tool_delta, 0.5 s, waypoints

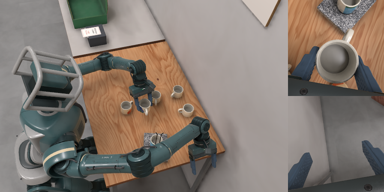R 324 1166 501, 19 83 -52, -94 -1 -35, 86. L 68 1164 816, 20 90 -39, -88 -1 -48, 57. Base. Camera 1317, 4 80 60, 100 -6 0

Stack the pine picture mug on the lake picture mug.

R500500500 L606491560487501528490
